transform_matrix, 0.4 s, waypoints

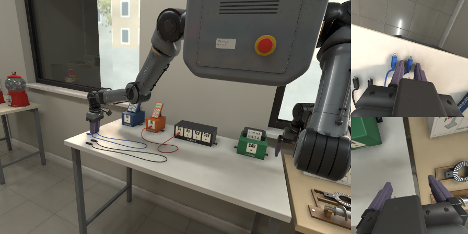R 245 -237 915, 21 0 -98, 0 -100 0, 94. L 181 798 816, -1 9 -100, 100 9 0, 28. Base. Camera -631 -61 1284, 88 37 -30, 40 -91 7
right matrix: 0.978 0.000 0.208 0.245 0.000 -1.000 0.001 -0.237 0.208 -0.001 -0.978 0.915; gripper: 0.094
left matrix: -0.088 0.996 -0.005 0.181 0.992 0.088 0.089 0.798 0.089 0.002 -0.996 0.816; gripper: 0.028
base: 0.000 0.000 0.000

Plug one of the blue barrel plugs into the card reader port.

right matrix: 0.978 0.000 0.208 0.246 0.000 -1.000 0.001 -0.236 0.208 -0.001 -0.978 0.915
left matrix: -0.087 0.996 -0.005 0.181 0.992 0.088 0.090 0.799 0.090 0.002 -0.996 0.816; gripper: 0.000
